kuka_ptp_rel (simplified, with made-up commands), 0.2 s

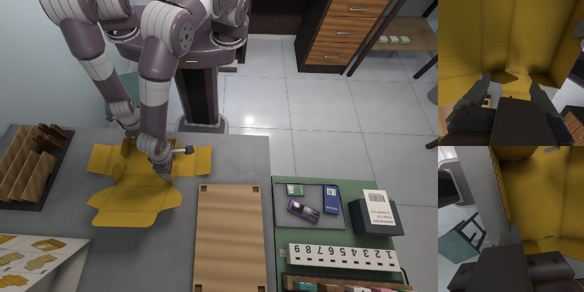R joints -14 30 55 89 -3 6 -77, 359 -117 56, 1 0 -100, 100 6 1, 3. L joints -22 54 22 73 5 34 -69, 470 16 81, -8 -2 -100, -100 -6 8, 86. Torso joints 781. Base. Camera 730 231 799, -45 -6 -89, -10 99 -1

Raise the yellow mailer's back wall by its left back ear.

R: PTP_REL {A1 0.01, A2 0.07, A3 -0.06, A4 -0.06, A5 0.11, A6 0.08, A7 -0.12}
R: GRIP(0.0)
L: PTP_REL {A1 -1.05, A2 -3.78, A3 2.32, A4 4.51, A5 0.69, A6 -3.07, A7 0.29}
L: GRIP(84.4)
